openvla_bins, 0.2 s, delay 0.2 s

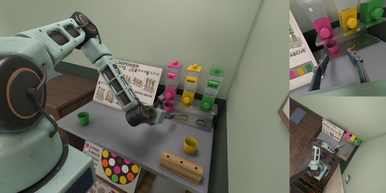R 109 83 762, 48 6 88, 82 32 -47, 72. Base. Camera 506, 5 -88 -48

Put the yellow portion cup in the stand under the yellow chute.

139 140 86 129 171 149 132 128 128 128
